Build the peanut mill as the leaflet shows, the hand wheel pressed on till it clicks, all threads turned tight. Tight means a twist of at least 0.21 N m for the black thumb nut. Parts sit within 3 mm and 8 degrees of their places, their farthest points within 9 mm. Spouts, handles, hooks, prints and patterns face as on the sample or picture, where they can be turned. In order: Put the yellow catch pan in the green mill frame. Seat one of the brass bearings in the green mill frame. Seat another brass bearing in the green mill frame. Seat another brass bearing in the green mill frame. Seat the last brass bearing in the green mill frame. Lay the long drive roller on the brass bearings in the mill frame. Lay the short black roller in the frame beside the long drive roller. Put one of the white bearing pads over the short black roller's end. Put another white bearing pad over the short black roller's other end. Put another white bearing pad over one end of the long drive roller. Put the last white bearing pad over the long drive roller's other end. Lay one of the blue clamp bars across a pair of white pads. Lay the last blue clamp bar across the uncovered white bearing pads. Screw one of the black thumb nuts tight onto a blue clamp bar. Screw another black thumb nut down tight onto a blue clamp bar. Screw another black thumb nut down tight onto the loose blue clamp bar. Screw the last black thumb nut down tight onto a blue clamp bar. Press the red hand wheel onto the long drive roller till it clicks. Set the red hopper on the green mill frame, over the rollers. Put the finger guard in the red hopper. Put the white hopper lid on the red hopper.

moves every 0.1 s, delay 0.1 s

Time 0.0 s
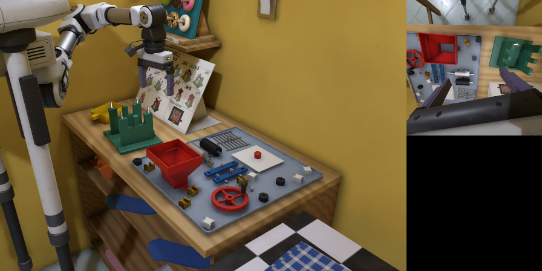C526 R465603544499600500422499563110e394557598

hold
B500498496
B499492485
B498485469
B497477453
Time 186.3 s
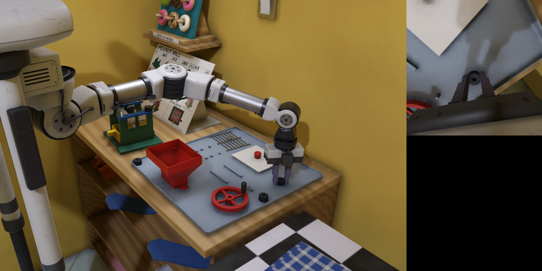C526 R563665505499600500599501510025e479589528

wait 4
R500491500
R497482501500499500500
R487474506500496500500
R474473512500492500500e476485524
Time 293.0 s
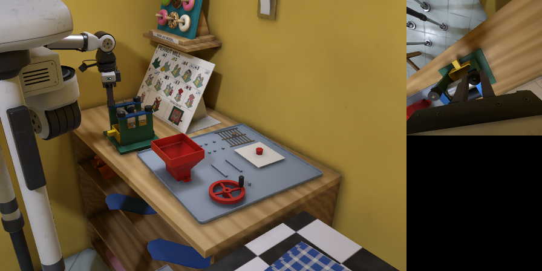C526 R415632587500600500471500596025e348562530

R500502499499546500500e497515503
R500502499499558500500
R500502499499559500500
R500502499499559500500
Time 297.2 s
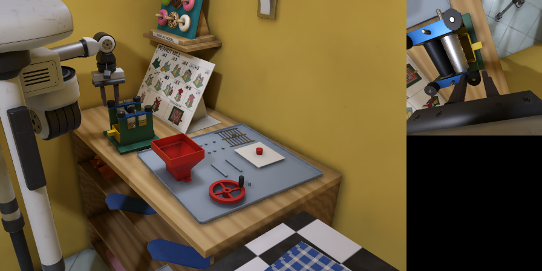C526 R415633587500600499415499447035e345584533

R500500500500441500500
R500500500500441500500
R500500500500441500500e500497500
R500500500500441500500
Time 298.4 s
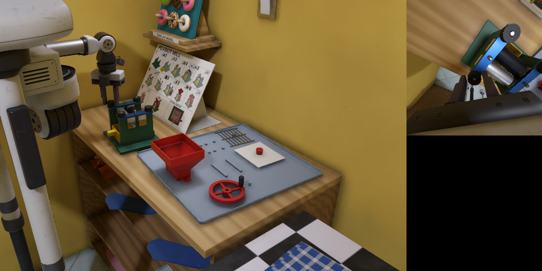C526 R415633587499600499600501492035e345575532

R500499500500441500500
R500500500500441500500e502492499
R500500500500441500500
R500500500500441500500
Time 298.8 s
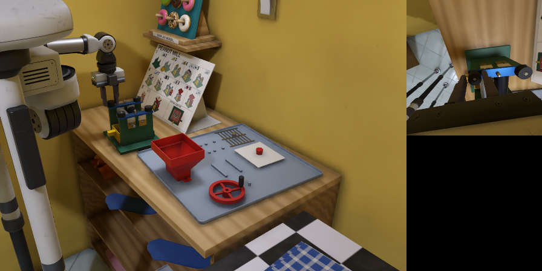C526 R415632587499600499573501568035e346570531

R500499500500441500484
R500500500500441500500
R500500500500445500500e502490498
R501499500500464500500
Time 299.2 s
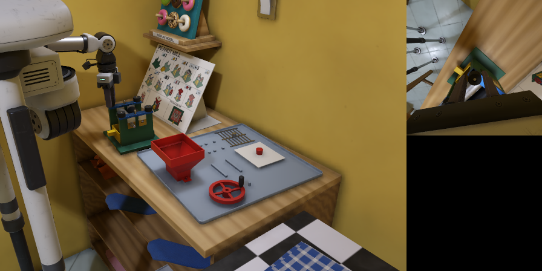C526 R415633587500600499499501600034e347565530

R501499500500489500500
R501498500500520500500
R501498500500544500500
R501499500500557500500
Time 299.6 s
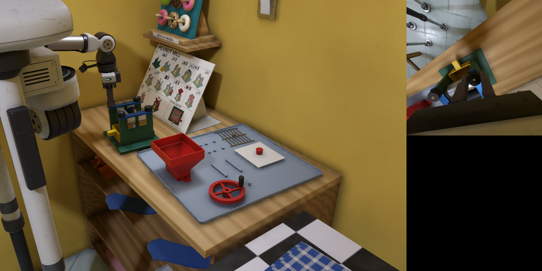C526 R415633587500600499478501598026e347565530

R501499500500559500500
R501499500500560500500
R501499499500560500500e497515502
R500499499499560500500
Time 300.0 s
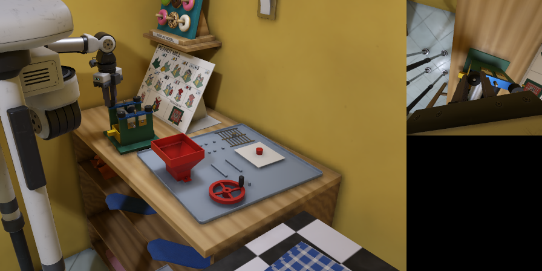C526 R415633587499600499555501584026e346569531

R500499499499559500500
R500499499499559500500
R500499499500559500500
R500499499500560500500
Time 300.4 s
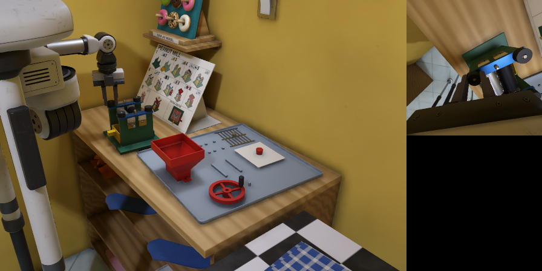C526 R415633587499600499598501517026e346574532

R500499499499560500500
R500499499499559500500
R500499499500559500500
R499499499500559500500
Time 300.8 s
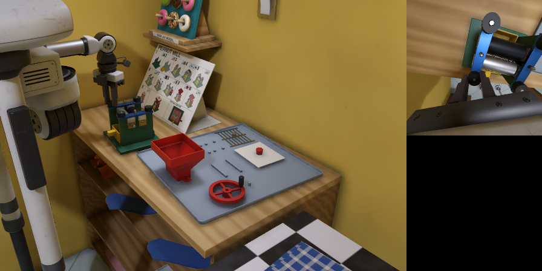C526 R416633587499600499579500439026e345577532

R499499499500559500500
R499499499500558500500e500509501
R499499500500558500500
R499499500500558500500
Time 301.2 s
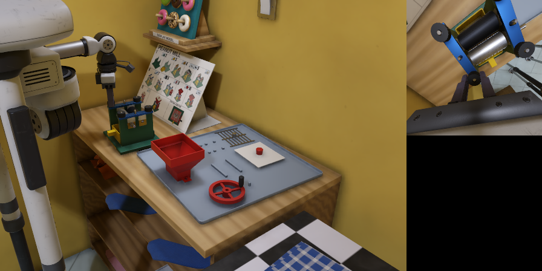C526 R416633587499600500509500400026e345580532

R499499500500558500500
R499499500500558500500
R499499500500559500500
R499499500500559500500
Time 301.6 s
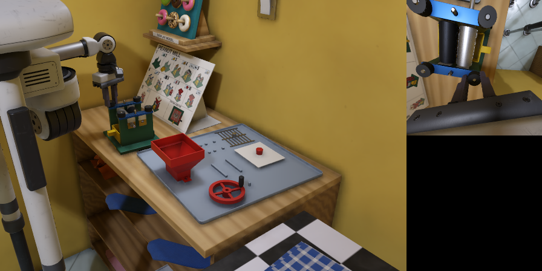C526 R416633587500600500433500425026e345583533

R500499500500558500500
R500499500500558500500
R500499501500558500510
R500499501500559500509
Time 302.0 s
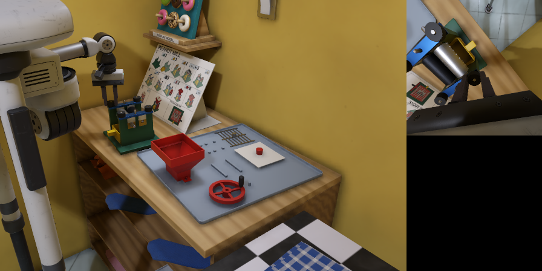C526 R415633587500600500400500498026e345585533

R500499501500555500500
R500499500500536500500
hold
hold
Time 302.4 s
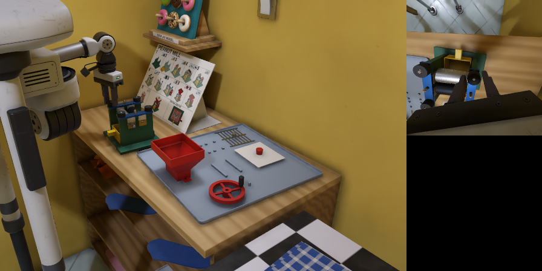C526 R415632587500600499423500564035e345587533

R500500500
hold
hold
R500500500500477500500e501501501
R500500500500455500500
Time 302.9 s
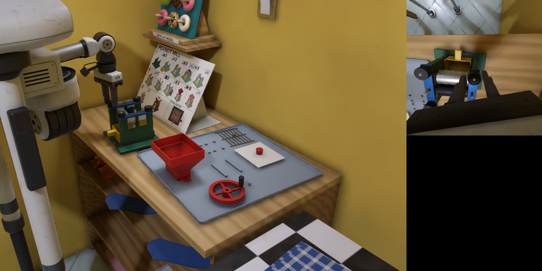C526 R415632587500600499423500564035e345587533

R500500500500443500500
R500500500500442500500
R500500500500442500500
R500500500500442500500
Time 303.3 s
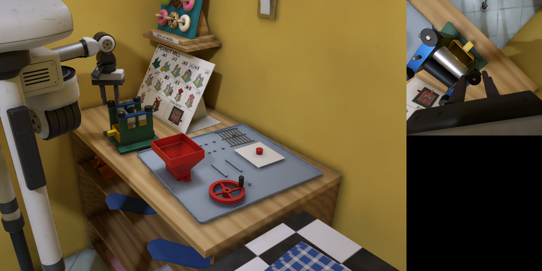C526 R416632587500600499401500490035e345585533

R500500500500442500500e499497499
R500500500500441500500
R500500500500441500500
R500500500500442500500
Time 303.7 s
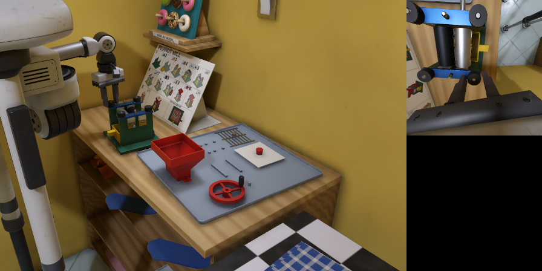C526 R415633587499600499440499420035e345584533

R500500500500442500500
R500500500500442500500
R500500500500442500500
R500500500500442500500
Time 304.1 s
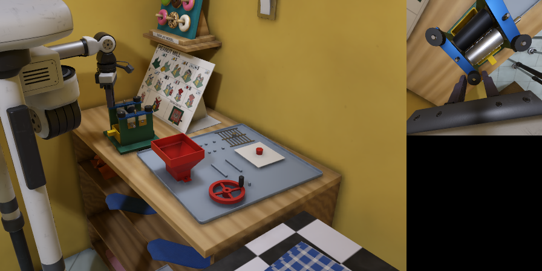C526 R415633587499600499517499401035e345581533

R500500500500442500500e501496500
R500500500500441500500
R500500500500441500500
R500499500500442500500
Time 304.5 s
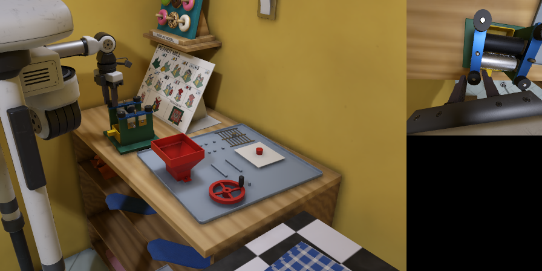C526 R415633587499600499584500446035e345578532

R500500500500442501500
R500500500500442501500
R500500500500442500500
R500500500501442500500e500493498
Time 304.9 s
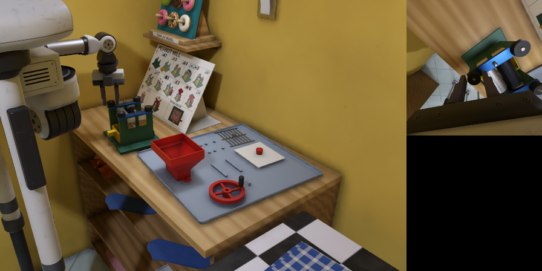C526 R416633587499600499597501524035e346574532

R500500500501442500500
R500500500500442500500
R500499500500442500500
R500500500500442500483
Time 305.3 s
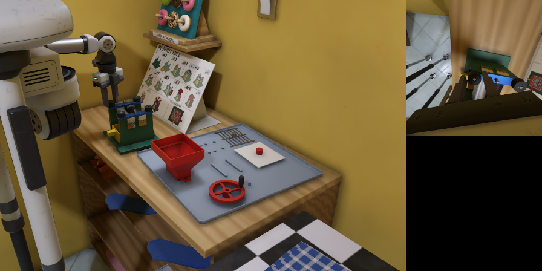C526 R415632587499600499549501587035e346571531

R500500500500442500500
R500500500500445500500
R500499500500464500500
R501500500500489500500
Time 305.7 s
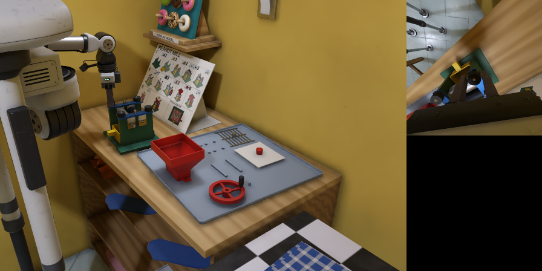C526 R415632587499600499473501596027e347565530

R500500500500520500500e498510502
R500500500500544500500
R500500500500556500500
R500500500500559500500
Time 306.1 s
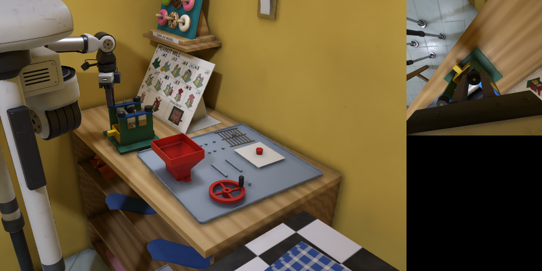C526 R415632587499600499508501600026e347567531

R500500500499558500500
R500500500499558500500
R500500499500558500500
R500500499500559500500
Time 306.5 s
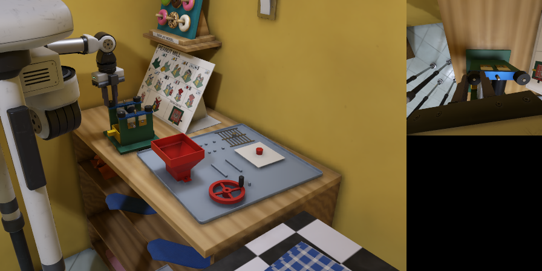C526 R415632587499600499578501562026e346571531

R500500499499559500500
R500500499499558500500
R500500499499558500500e499512502
R500500499500558500500
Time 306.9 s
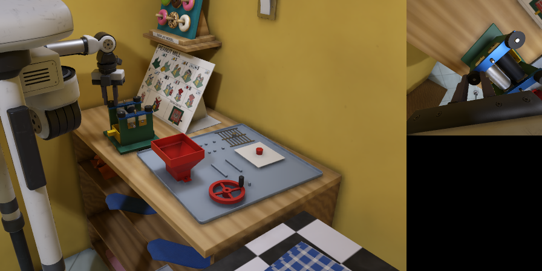C526 R415633587499600499599501485026e345575532

R500500499500559500500
R500500499500559500500
R500500499499558500500
R499500500499558500500
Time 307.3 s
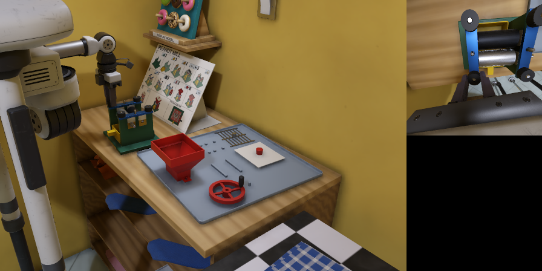C526 R416633587499600500556500417026e345579532

R499500500500558500500
R499500500500558500500
R500500500500558500500
R500500500500559500500
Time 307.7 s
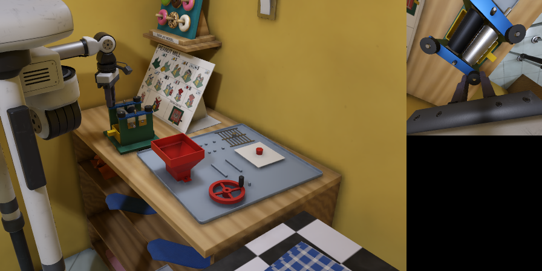C526 R416633587499600500478500402026e345582533

R500500500500559500500e500509501
R500500500500558500500
R500500500500558500500
R500500500500558500500
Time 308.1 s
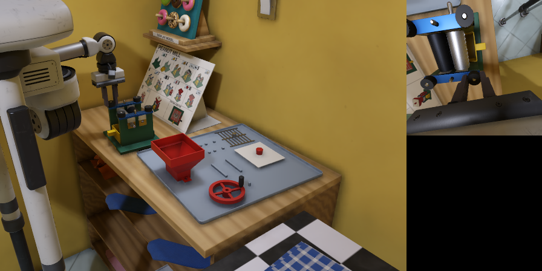C526 R416633587500600500414500450026e345585533

R500500500500559500500
R500500500500559500510
R500500500500558500509
R500500500500554500500
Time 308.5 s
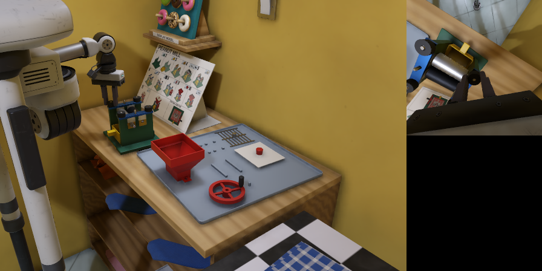C526 R415633587500600499404500529027e345586533

R500501500500536500500
hold
R500500500
hold
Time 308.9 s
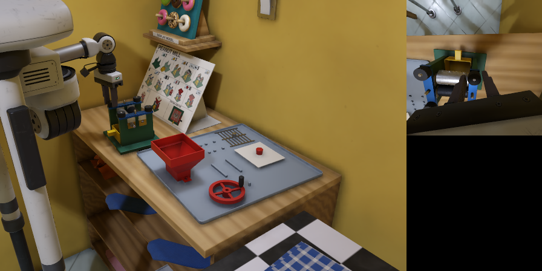C526 R415633587500600499425501566035e345587533

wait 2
R500500500500477500500
R500500500500455500500e500500500
R500500500500443500500
R500500500500442500500
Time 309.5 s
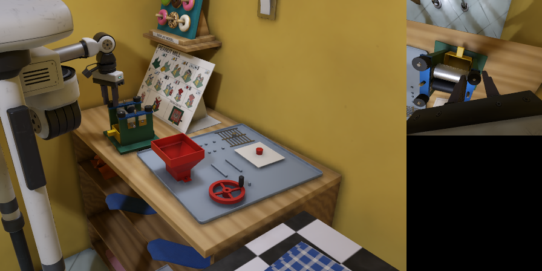C526 R415633587500600499408500540035e345587533

R500500500500441500500
R500500500500442500500
R500500500500442500500
R500500500500442500500
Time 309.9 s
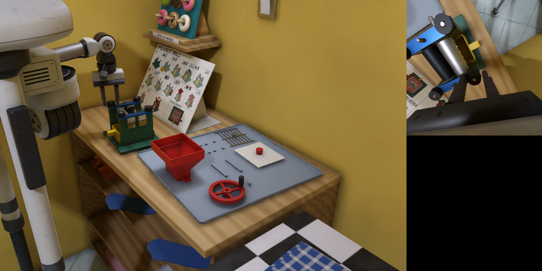C526 R416633587500600500408500461035e345585533

R500500500500441500500
R500500500500441500500
R499500500500442500500
R499500500500442500500e501496500
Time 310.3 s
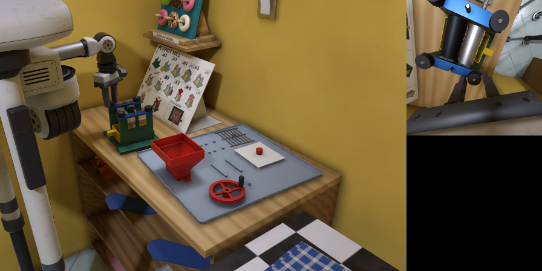C526 R416633587499600500467499406035e345582533

R500500500500442500500
R501500500500442500500
R500500500500442500500
R500500500500442500500
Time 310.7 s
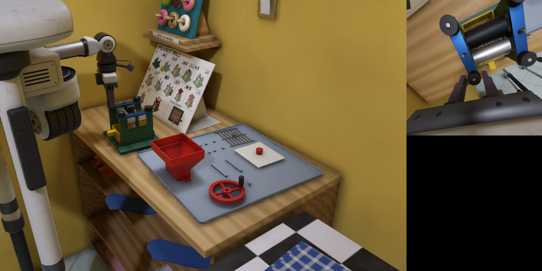C526 R415633587499600499546500411035e345580533

R500500500500442500500
R500500500501441500500e500495499
R500500500501441501500
R500500500500442500500
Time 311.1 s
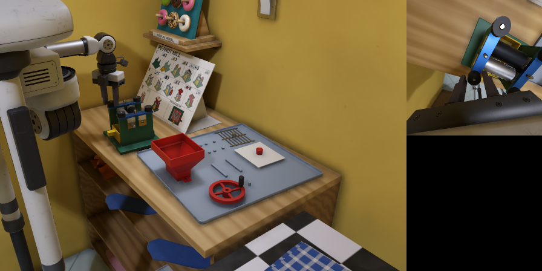C526 R415633587499600499596501473035e345577532

R500500500500442500500
R500500500500442500500
R500499500500442500500
R500499500500442500500
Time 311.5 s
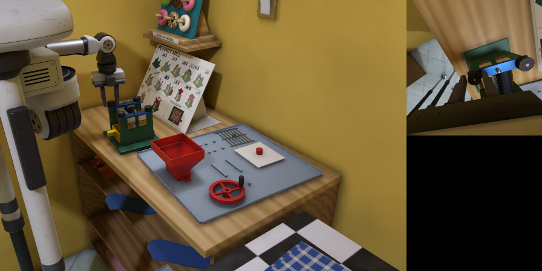C526 R415633587499600499585502552035e346573532

R500500500500441500500
R500500500500442500483e502491499
R500500500500442500500
R500500500500445500500
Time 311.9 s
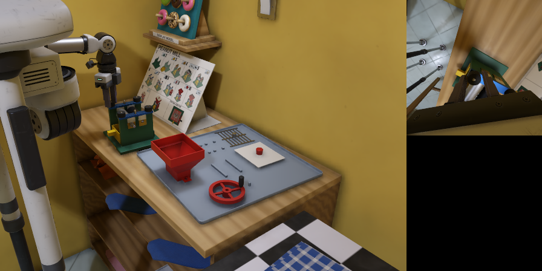C526 R415633587500600499520501598035e346569531

R500500500500464500500
R500500500500489500500
R501500500500521500500
R501500500500544500500
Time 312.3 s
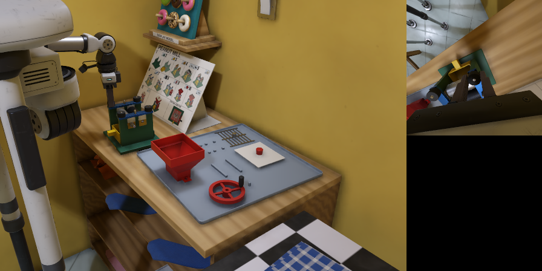C526 R415633587500600499470501595027e347565530

R501500500500556500500e497516503
R500500500500559500500
R500500500500559500500
R500500499500558500500
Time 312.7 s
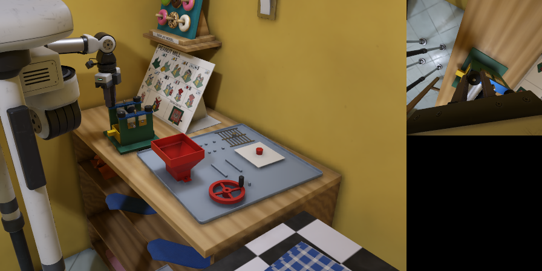C526 R415633587499600499538501593027e346570531

R500500499499558500500
R500500499499559500500
R500500499499559500500
R500500499499558500500
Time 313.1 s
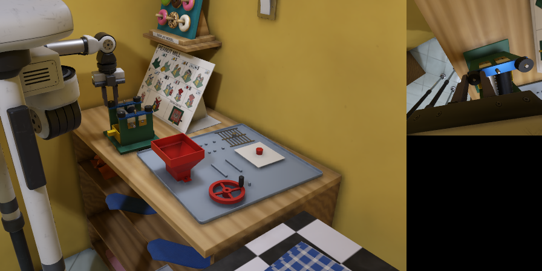C526 R415633587499600499594501535027e345574532

R500500499499558500500
R500500499499558500500
R500500499500558500500e499511501
R500500499500559500500
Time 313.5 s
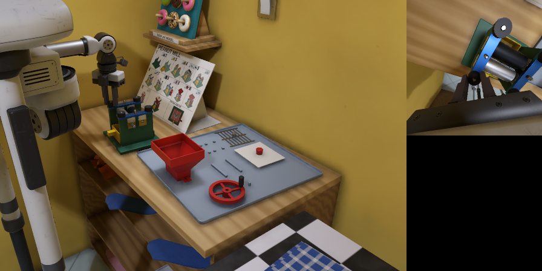C526 R416633587499600499590501456027e345577532

R499500499500559500500
R499500499500558500500
R499500500500558500500
R499500500500558500500
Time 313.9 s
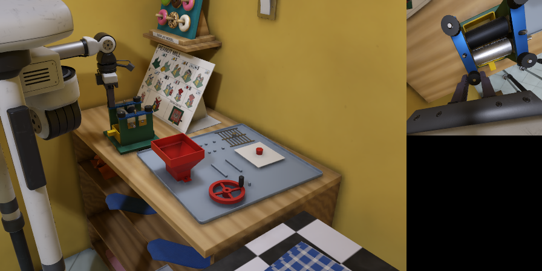C526 R416633587499600500528500404027e345581532

R499500500500558500500
R499500500500558501500
R499500500500559501500
R499500500500559500500e499508500
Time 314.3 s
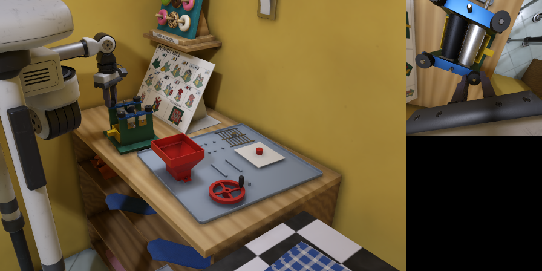C526 R416633587500600500449500414027e345583533

R500500500500558500500
R500500500500558500500
R500500500500558500500
R500501500500558500510
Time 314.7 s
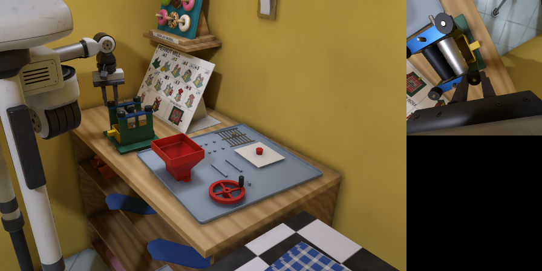C526 R416633587500600500402500478027e345586533

R500501500500558500508
R500501500500555500500
R500500500500536500500
R500500500500515500500
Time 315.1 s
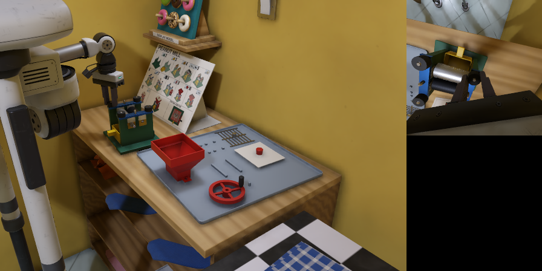C526 R415633587500600499417500555027e345587533

hold
hold
hold
hold
R500500500500478500500e500502500
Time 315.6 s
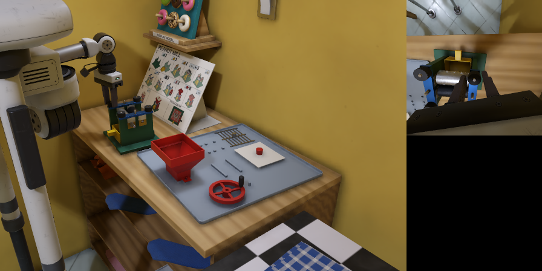C526 R415633587500600499425501566035e345587533

R500500500500456500500
R500500500500445500500
R500500500500445500500
R500501500500444500500
